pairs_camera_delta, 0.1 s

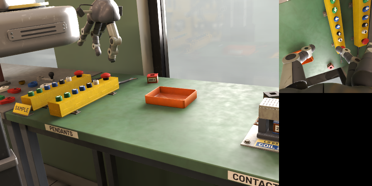R -119 -139 1013, -4 93 36, -59 -31 74, 68, tips 0 -46 176, 30 125 157, 0 45 178, -30 124 157. Base. Camera 371, -10 -94 -32

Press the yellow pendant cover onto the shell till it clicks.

done
